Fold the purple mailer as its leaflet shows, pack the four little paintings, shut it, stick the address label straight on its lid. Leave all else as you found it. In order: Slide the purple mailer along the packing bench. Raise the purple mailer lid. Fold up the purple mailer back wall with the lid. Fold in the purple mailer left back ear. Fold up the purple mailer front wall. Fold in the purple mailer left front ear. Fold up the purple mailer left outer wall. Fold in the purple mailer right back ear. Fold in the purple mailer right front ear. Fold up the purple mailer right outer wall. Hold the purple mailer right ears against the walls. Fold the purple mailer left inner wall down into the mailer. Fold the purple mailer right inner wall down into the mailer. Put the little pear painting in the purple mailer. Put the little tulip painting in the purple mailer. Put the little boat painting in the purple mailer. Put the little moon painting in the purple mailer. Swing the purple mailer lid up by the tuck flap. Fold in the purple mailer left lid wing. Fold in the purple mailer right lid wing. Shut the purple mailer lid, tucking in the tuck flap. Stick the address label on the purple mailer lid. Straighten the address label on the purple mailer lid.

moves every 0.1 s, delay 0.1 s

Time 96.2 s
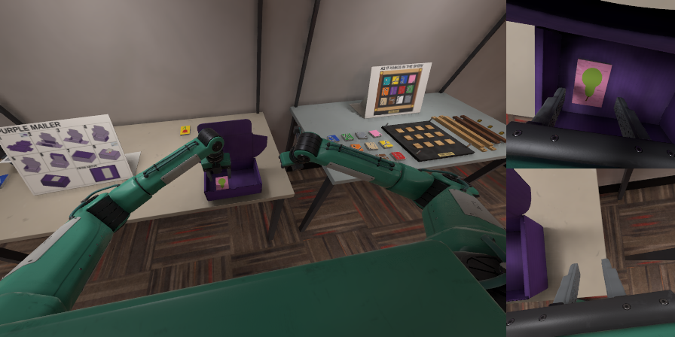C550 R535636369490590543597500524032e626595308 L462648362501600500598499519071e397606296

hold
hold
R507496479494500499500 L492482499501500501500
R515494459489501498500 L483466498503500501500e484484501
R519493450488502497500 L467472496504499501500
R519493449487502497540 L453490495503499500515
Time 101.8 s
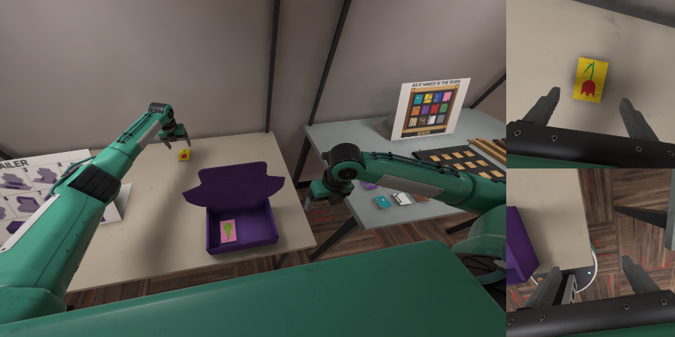C550 R556629316501600497598500519086e645581291 L405645408497599517598500521086e396587306

L499499500
hold
hold
hold
L499511500
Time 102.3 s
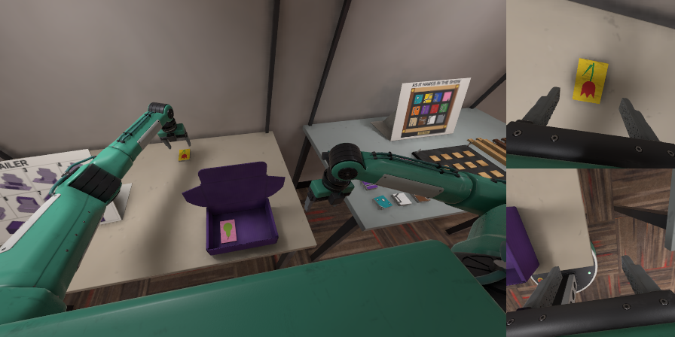C550 R556629316501600497598500519086e645581291 L405645409497599517598500521086e397587306

L498523503
L498529503500501500500
L499527503
L499526502500501501500
L499523502
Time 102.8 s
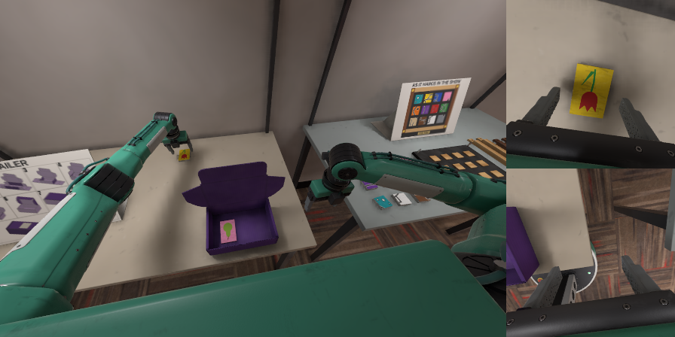C550 R556629316501600497598500519086e645581291 L404658411497599516598500520086e403589309

L500516500501500500500
L500509498
hold
hold
hold
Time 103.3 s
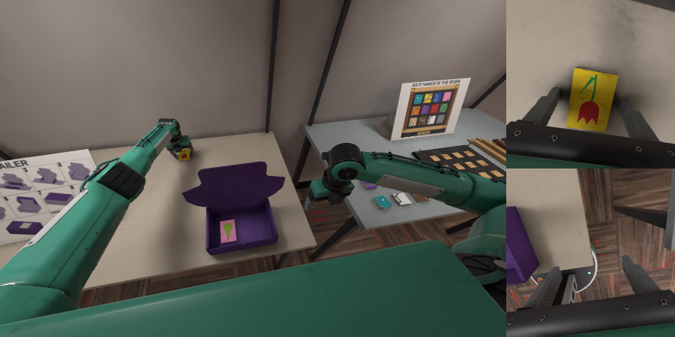C550 R556629316501600497598500519086e644581291 L404664412496598517598500520086e410590311

L500501498500500500491
hold
L500500498500500499491
L500500497500500499491
L500500497500500500491
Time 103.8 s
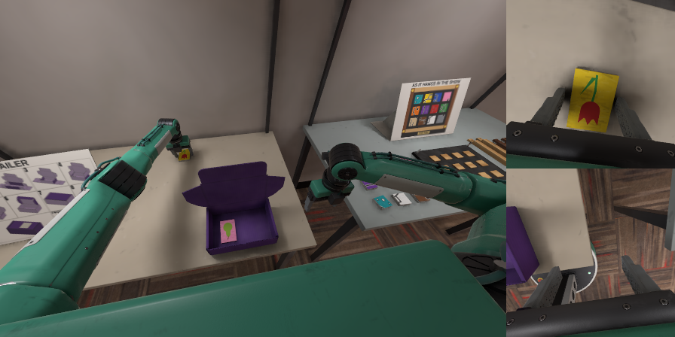C550 R556629317501600497598500519086e644581292 L403664412496599517598500520069e411589312

hold
L502500498500500499491
hold
L501500497500500500491
L500500497
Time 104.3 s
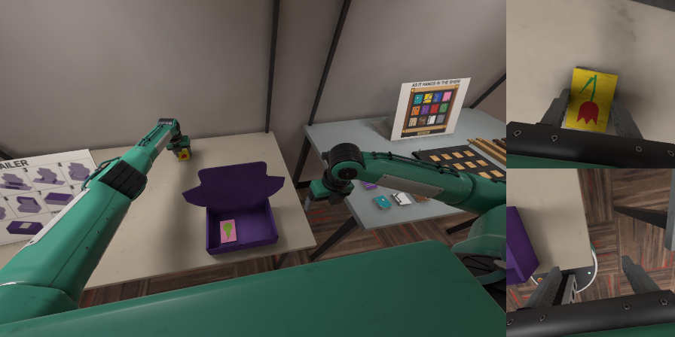C550 R556629317501600497598500519086e644581291 L403664412496599516598500520057e411589312

L499497497
L499492498
L500482497
L501471495e478495494
L499465492
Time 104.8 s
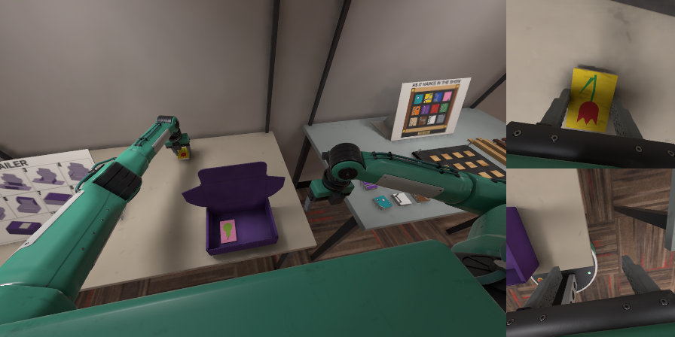C550 R556629316501600497598500519086e644581291 L404659411496599517598501520057e408589310

L499463492
L500471495
L500486497
hold
L500499499
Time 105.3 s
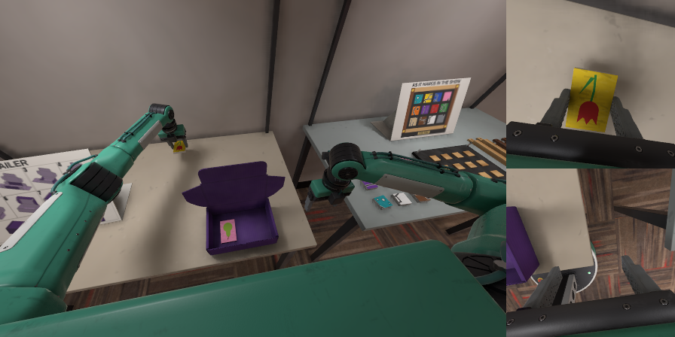C550 R556629317501600497598500519086e645581291 L404646409496599516598500520057e397586307

hold
L500497488
L499495468
L498493451499501499500
L498492444
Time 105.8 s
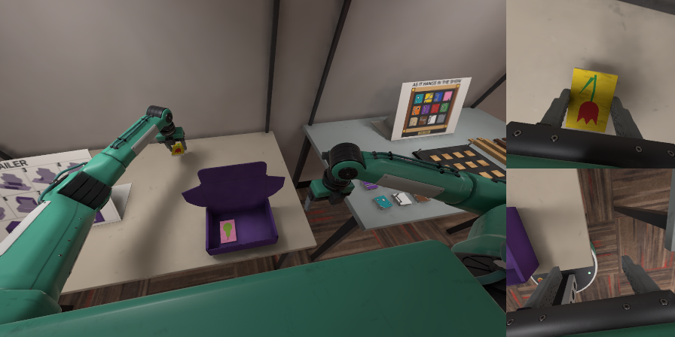C550 R556629316501600497598500519086e644581291 L404645401496598517598501520057e390590302

L499492443e460509463
L500493444498500500500e464505464
L500493444e469504465
L500493443498500499500e471503465
L499492443498500499500
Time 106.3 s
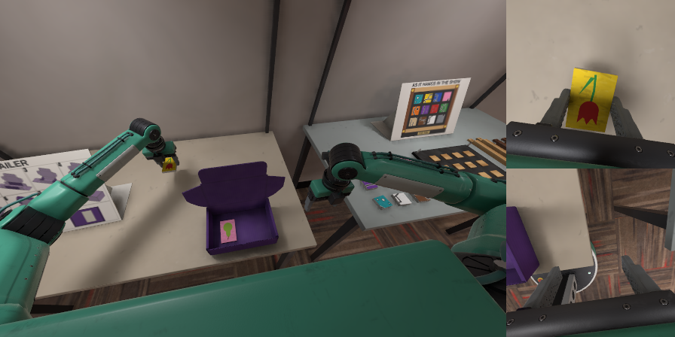C550 R556629317501600497598500519086e645581291 L404641372496599516598501519057e369595281

L500492444
L501493444498500499500
L503495444
L505497444498500500500
L507498444498501500500
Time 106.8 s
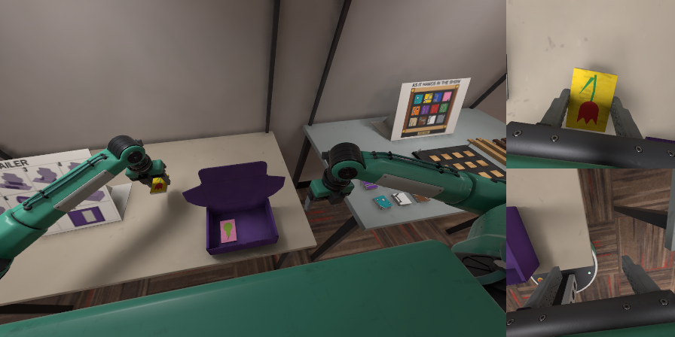C550 R556629317501600497598500519086e645581292 L406638343497599514598500519057e355594261

L509499444e485490469
L509499444498500499500
L510499444
L511500444498500500500
L517500448498500500500
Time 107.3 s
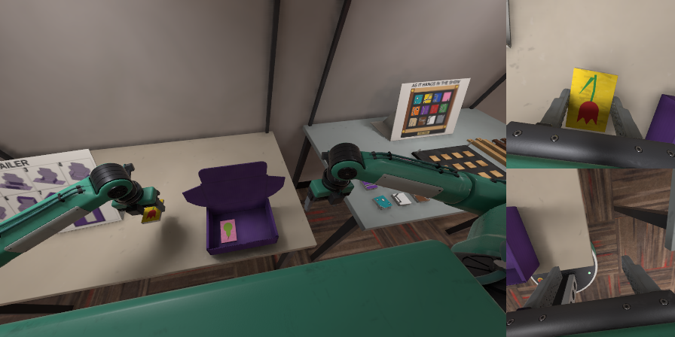C550 R556629317501600497598500519086e645582292 L411638313498599512598500519057e347589243

L530500459
L542500472498500500500
L550499488
L554499499
L555499504499501499500e536529553
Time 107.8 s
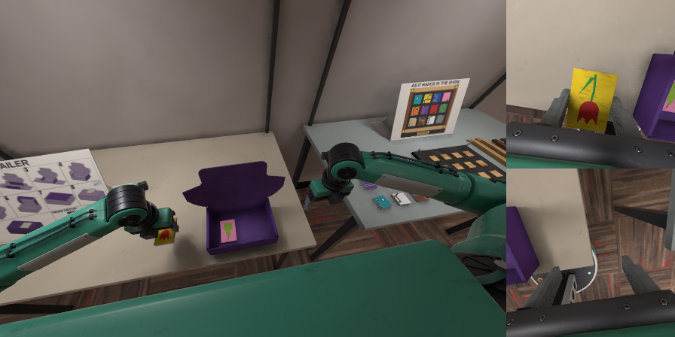C550 R556629317501600497598500519086e645582292 L431638299498600510598500519057e351597246

L554499504e534511558
L550499506501500500500e531495559
L548499507502500500500e531487558
L546499507502500500500e533486553
L546499507502500500500e538485550
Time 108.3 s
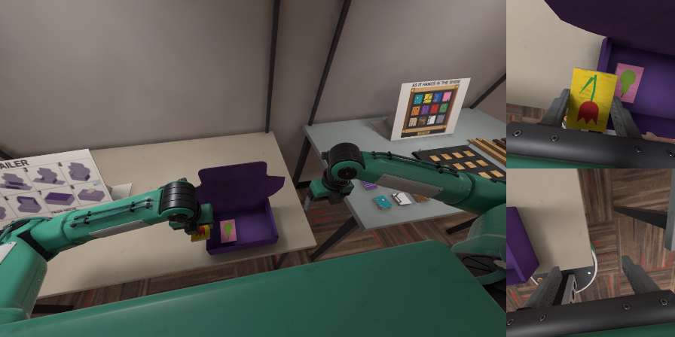C550 R556629317501600497598500519086e644581292 L458638303498599511598501518057e369601276

L546498508502500500500e541490543
L546499508502500500500e542488540
L546500509503500499500e543490535
L545500510e545497527
L545501511502501500500
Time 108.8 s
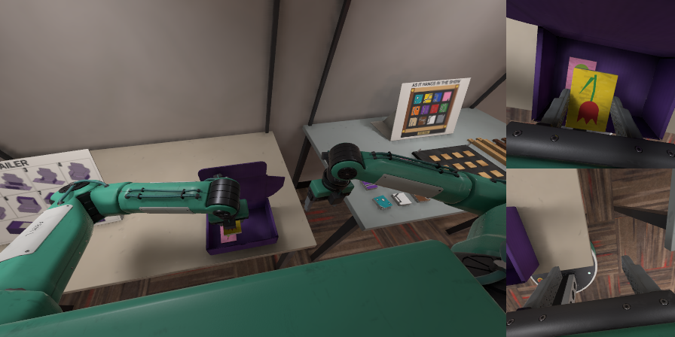C550 R556629317501600497598500519086e644581292 L483638308497599515598500518057e391595300

L540508510502501500500
L529523506
L516536503
L506544501
L500542500e499516490
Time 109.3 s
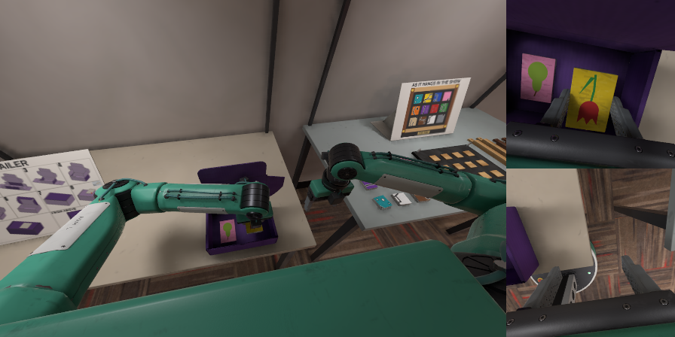C550 R556629317501600497598500519086e644582292 L499650312497599516598500518057e409601306

L498530499e498510493
L499519498e499507495
L499511498e500504497
L499506499
hold
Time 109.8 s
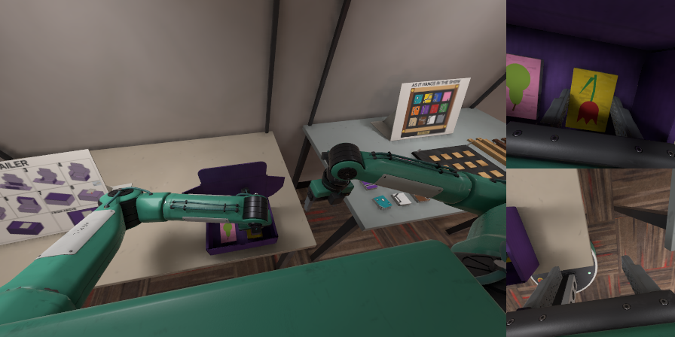C550 R556629317501600497598500519086e644582292 L499663312497599517598500518057e409606302

L499500499500499500515
L499499499500499500514
L500499499
hold
L499494499
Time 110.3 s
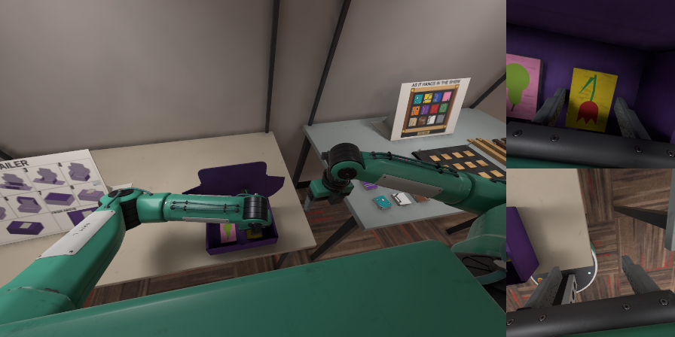C550 R556629317501600497598500519086e644582292 L499663312497599516598500518071e409607302

L499480499
L499469499
L500465499
L500470499
L499483499e501490506
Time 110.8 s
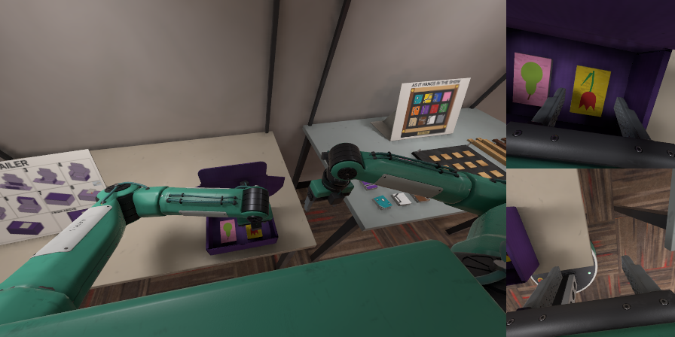C550 R556629317501600497598500519086e644582292 L500651312497599517598500518071e409603304

hold
hold
hold
hold
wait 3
L498483498
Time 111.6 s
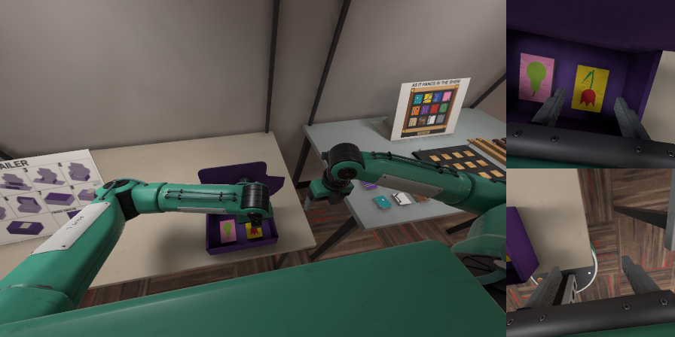C550 R556629317501600497598500519086e644582292 L499648312497599516598500518071e409601306

L495468497501499500515
L488465494501498500500e491472511
L480471490500497500500e482459512
L473475487500497500500e476460507
L472480486e475475499
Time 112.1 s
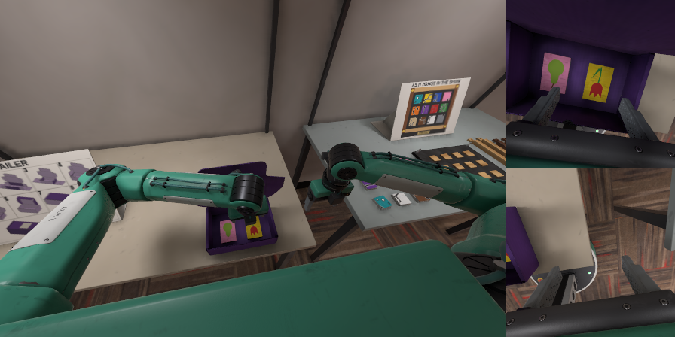C550 R556629317501600497598500519086e644582292 L493634309496598517598500522086e405590309

L482488491499499500500e484489497
L493495496
hold
hold
hold
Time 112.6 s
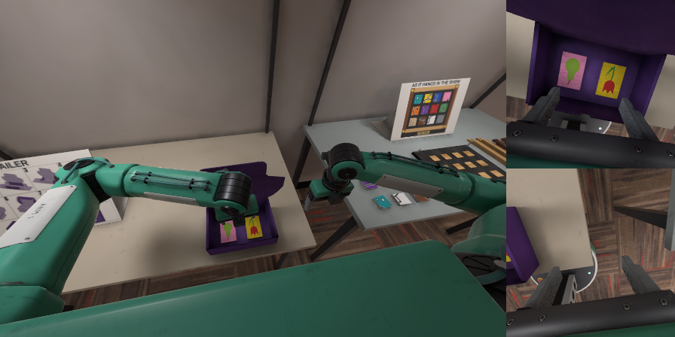C550 R556629317501600497598500519086e644582292 L487630306496599516597500523086e398583309

B500502500
B499507500
B498512500
B497517500
B496522500
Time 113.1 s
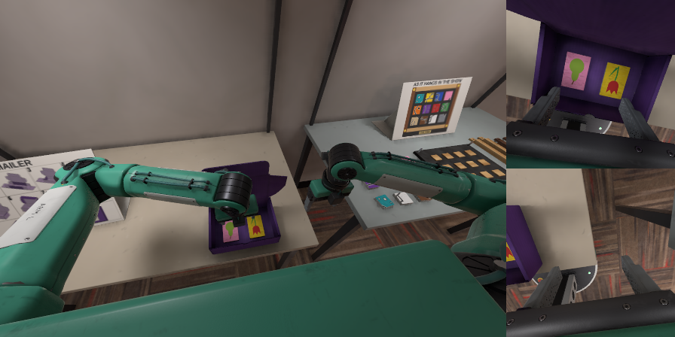C550 R555629317501600497598500519086e644582292 L487630306496599516597500523086e398583309

B495527500
B495532500
B494537500
B493541500
B493545501
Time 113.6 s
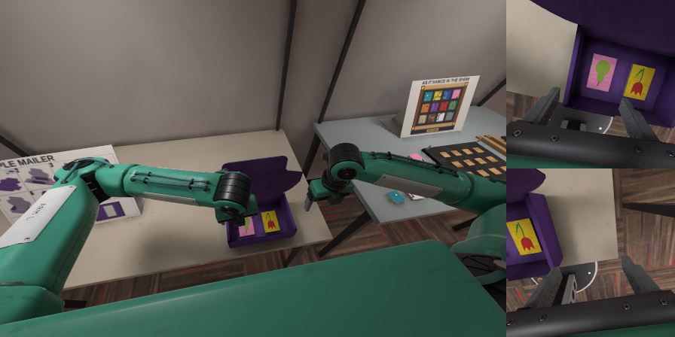C550 R556629317501600497598500519086e646582292 L487630306496599516597500523086e400583310

B492549501
B491552500
B491556500
B491559500
B490562500
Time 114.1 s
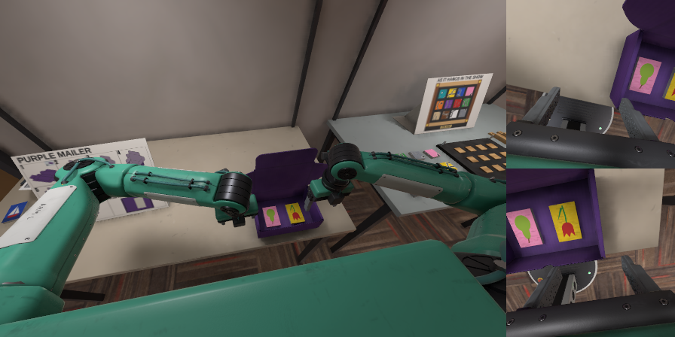C550 R556629317501600497598500519086e647582293 L487630306496599516597500523086e401583310

B489565500
B488567500
B488569501
B488571501
B488573500
